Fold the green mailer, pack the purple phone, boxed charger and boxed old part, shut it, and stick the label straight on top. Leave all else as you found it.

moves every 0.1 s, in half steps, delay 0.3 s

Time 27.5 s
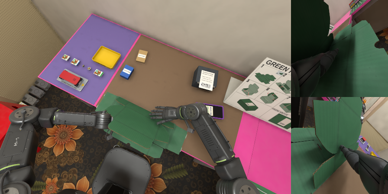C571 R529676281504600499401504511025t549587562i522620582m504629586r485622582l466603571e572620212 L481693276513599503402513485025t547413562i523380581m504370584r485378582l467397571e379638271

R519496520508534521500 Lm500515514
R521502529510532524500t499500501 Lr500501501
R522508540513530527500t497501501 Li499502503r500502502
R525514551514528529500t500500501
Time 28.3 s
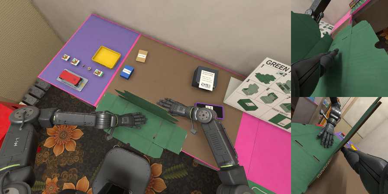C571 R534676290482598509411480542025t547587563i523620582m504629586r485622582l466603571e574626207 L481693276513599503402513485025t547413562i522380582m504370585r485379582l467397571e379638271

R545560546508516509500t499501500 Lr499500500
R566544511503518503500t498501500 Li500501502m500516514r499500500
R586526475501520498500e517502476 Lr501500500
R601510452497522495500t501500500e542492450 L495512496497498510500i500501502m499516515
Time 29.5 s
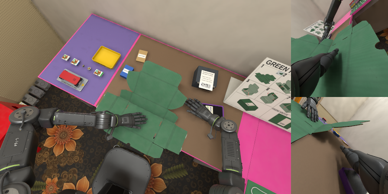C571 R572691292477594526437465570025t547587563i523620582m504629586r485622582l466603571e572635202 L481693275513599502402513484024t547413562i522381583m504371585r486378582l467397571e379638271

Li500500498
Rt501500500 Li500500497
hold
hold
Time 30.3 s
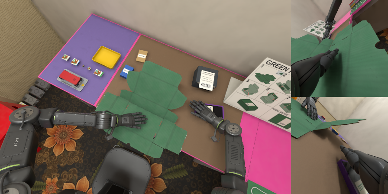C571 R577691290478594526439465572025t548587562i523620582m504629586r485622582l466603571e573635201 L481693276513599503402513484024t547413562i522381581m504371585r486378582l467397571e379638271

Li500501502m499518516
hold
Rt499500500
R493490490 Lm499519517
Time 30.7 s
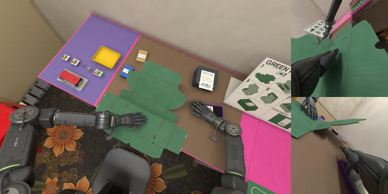C571 R577691290478594526439465572025t548587562i523620582m504629586r485622582l466603571e573635201 L481693275513599503402513484025t547413562i523378580m504371585r485378582l467397571e379638271

R481476472499502498500
R469458449497504497500t501500500 Li500499499
R458442428497506497500e551450396 Li500501500
R450434415496506499500 Li500501500
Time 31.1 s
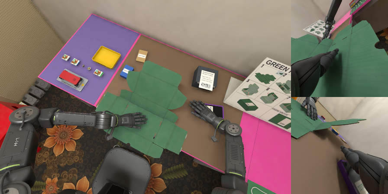C571 R576691290478594526439466572025t546588562i523620582m504629586r485622582l466603571e573635200 L481693275512599503402513484025t547413562i522379581m504370585r485378582l467397571e379638271

R445430409496506501500
R441430410496504501500 L496496499
R433432414496502499500 L498468501m500519516
R419444427496498499500 L490440512497504510500
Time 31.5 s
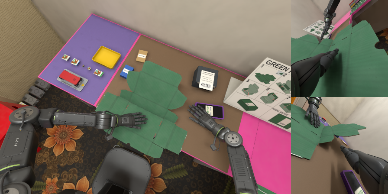C571 R570682279481595525441469574025t547587562i523620582m504629586r485622582l466603571e582627182 L481693275513599503402513484025t547413562i522380581m503370585r485378582l467397571e379638271

R400460444498492499500 L473418528495508511500i500500501m500514510
R385474458498484501500 L455408547495512511500m500499499
R378484469498480501500 L440410562493514510500m500486489
R384488475498480501500 L437420565493516510500m500484486
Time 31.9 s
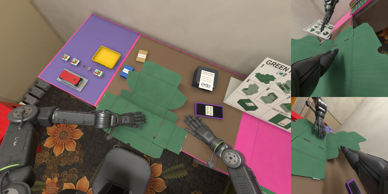C571 R559670263483596524442471576025t547587562i523620582m504629586r485622582l466603571e585616165 L481688276510599502402510485018t547413562i522380581m503385598r485378582l467397571e379635272

R398490479498484499500 L441430560493514510500m500488489
R420492483498488499500 L453444549496512507500
R443494488500490500500 L467460534496508505500
R467496491e501500511 L480478519
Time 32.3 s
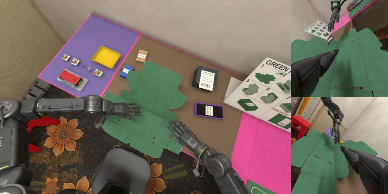C571 R538667257481596521435472570025t547587562i523620582m504629586r485622582l466603571e585615164 L471672286504600498400503493022t547413562i522380582m503377591r485378582l467397571e373622274

R483498495e502496509 L491490508e501488502
hold
hold
hold
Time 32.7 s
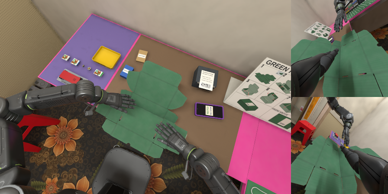C571 R527665254481596519430473566025t547587562i523620582m504629586r485622582l466603571e585616167 L465664293500600495400500499024t547413562i522380582m503371586r485378582l467397571e371617274

hold
B499501495
B497505483
B493511466
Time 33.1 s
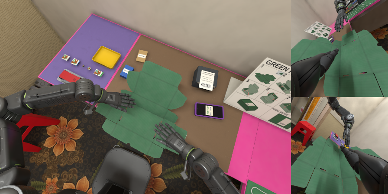C571 R526665254480596519430472566025t547587562i523620582m504629586r485622582l466603571e586615167 L464664294499600495400499498024t547413562i522380582m503371586r485378582l467397571e371616274

B490516450
B489519441
B489520439
R500500500 B489518443
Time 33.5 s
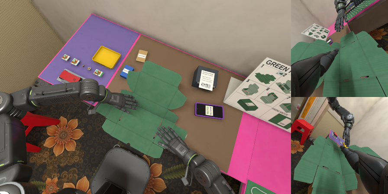C571 R528666248481596520435472571025t547587562i523620582m504629586r485622582l466603571e582615160 L470664292499600495400499506024t547413562i522380582m503371586r485378582l467397571e373616278

B491515452
B494510467
B497504485
hold
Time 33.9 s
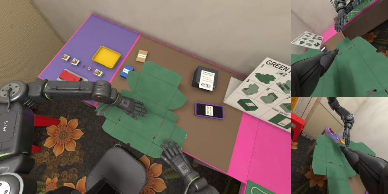C571 R530665234485596523447472580025t547587562i523620582m504629586r485622582l466603571e568616136 L479664287498600495402499522024t547413562i522380582m503371586r485378582l467397571e384616290

hold
hold
hold
hold
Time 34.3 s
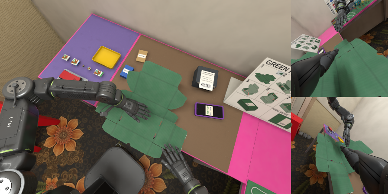C571 R531665229487596524452472583025t547587562i523620582m504629586r485622582l466603571e562616129 L483664285498600495404499528024t547413562i522380582m503371586r485378582l467397571e388616293

Lt507505503i499503503m500502501
Lt518525516i498511511m500509508r501504504l500501501
Lt513551531i496523518m500522515r502510510l502502503
Lt487571538i496524517m500528516r504524517l505508509
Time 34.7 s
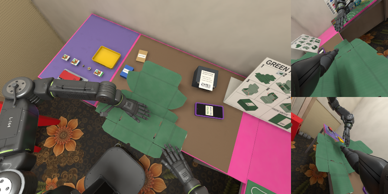C571 R531665229487596524452472583025t547587562i523620582m504629586r485622582l466603571e563615129 L483664285498600495404499527024t547413562i522380582m503371586r485378582l467397571e388616293

Lt455574528m500524511l509514513
Lt454552513i499511506m500517506r503520510l507511510
Lt470526501m500511502r501511504l504505504
Lt490513497l502503502
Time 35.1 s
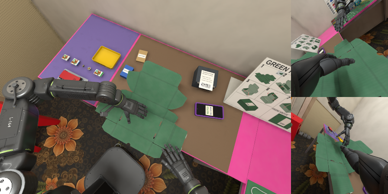C571 R531665229487596524452472583025t547587562i523620582m504629586r485622582l466603571e563615129 L483664285498600495404499527057t555469598i518403600m503396602r488394596l470401577e388616293

R496500499 Lt494500499i500503501m500505500r500505501l501503502
R476508497500498500500 L499512498t496492500i500507501m500508500r500509501l501506504
R450518494502494501500 L499526498t496485501i500511501m500512500r500513500l501509505
R420530489502490501500 L498536499t499487500i500509500m500512500r500512500l501510504
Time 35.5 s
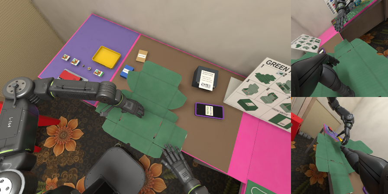C571 R531665229487596524452472583025t547587562i523620582m504629586r485622582l466603571e563615129 L483664285498600495404499527081t517508604i518412605m503410605r489409602l476412586e388616293

R402538486502488501500 L498536499t499496500m500512500r500511500l500510503
R390542485501488502500 L496536499t500496500i500506499m500505500r500505500
R385544486501488502500 L497538497i500502500m500505500r500505500l499502500
R384544485503488503500 L499538498t500497500i500503500m500503500l500499499
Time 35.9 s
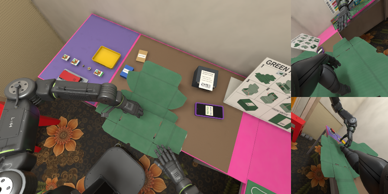C571 R523669228486596524450472582025t547587562i523620582m504629586r485622582l466603571e563617130 L483668285498600495404499527060t513496605i518423607m503421605r489422602l477422590e388618293

R384546485504488501500 L499536498i500500499m500501500l500498499
R389552487505492504500 L498530499t501488499i500506500m500503500
R398564487509498505500 L498522499t500499500i500502500m500501500
R410580488512506508500 L498518499t500502500l499498499
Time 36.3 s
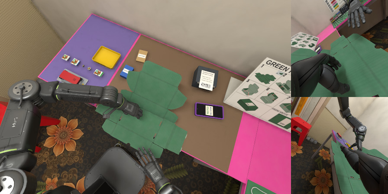C571 R500678225482595524443470577025t547587562i523620582m504629586r485622582l466603571e562627136 L483676285498600495404499528051t513492605i517428606m503429605r489429602l478431593e388620292

R422592490516514511500 L499514498l499497499
R436596498519520512500 L499514498
R448592508519524512500 L499514498t500501500
R468566532515524506500 L501514498
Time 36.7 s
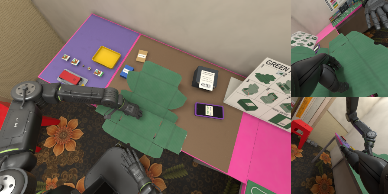C571 R482691224479593529445464575025t547587562i523620582m504629586r485622582l466603571e553645138 L483680285498600495404499527046t513489605i517430606m504430605r489429602l478431593e389622292

R485536558512522503500 L501514498
R501514569508518502500 L500516500
R507504562506514502500 L500514500
R507500540 L498512499
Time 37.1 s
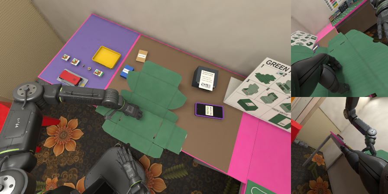C571 R473704226477589540457453577025t547587562i523620582m504629586r485622582l466603571e535661131 L483683285498600495404499527048t513491605i517430606m504430605r489429602l478431593e389624292

R505498520 Lm499499501
hold
Lm499498501
hold
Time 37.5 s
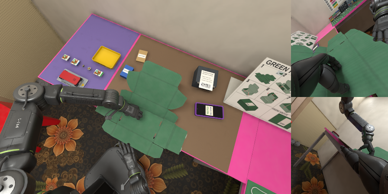C571 R474706238480587546465450579025t547587562i523620582m504629586r485622582l466603571e528668136 L483684285499600495404500527048t513491605i517430605m504431604r489429602l478431593e390624292

R500496500
R500482500498500499500 Lm499497502
R501462498496500499500
R504446501491500495500l500500501
R505436504487500494500l500500501 Lt500499500l499497499
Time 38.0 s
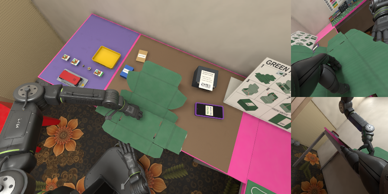C571 R474706238480587546465450579025t547587562i523620582m504629586r485622582l466603571e528668136 L483684285499600495404500528048t512492605i517430605m504431604r489429602l478431593e390624292

R511428513484500491500 Lm499496502
R517424526482500491500r500499501
R526430541478500489500r499501498l500502498 Li501499500
R532440555476500489500 Lm499495502
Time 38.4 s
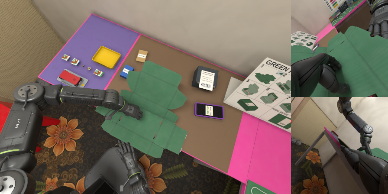C571 R475696238482590540464456582025t547587562i523620582m504629586r486621583l466602573e531667138 L483684285499600496404500528048t512492604i517430605m504431605r489429602l477431593e389624292

R535454560474498488500r498503496l499504495 Lt501499500
R533468559475498486500r497503496l498505494
R526482547480500490500l497504495
R520492533485502494500l498504495 Li499501500l500497499
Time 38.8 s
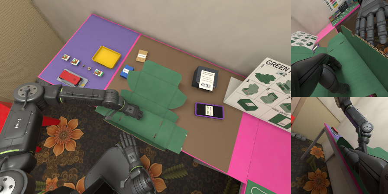C571 R479685245488596527462471588025t547587562i523620582m504629586r487619585l469600576e537664152 L483684285499600496404500527048t512491604i518430605m503430605r489429602l477431593e389624292

R506498508496502499500r495503497l499502497
R492500483507502504500r495503497
R479512458521502508500r494502498
R469526443528500512500r494502498l500499501 Lm500495502
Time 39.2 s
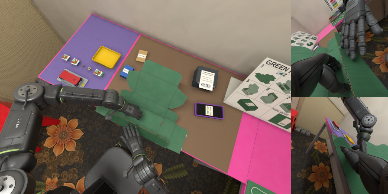C571 R483682252493599515460483590025t547587562i523620582m504629586r488620583l466604570e540660166 L483684285500600496404501527048t513491604i518430605m503430605r489429602l478431593e389624292

R466540436528498512500r495501498 Lt500501500
R468546437522496511500
R486516448509486505500r499501499
R505474460495476496500r502501499
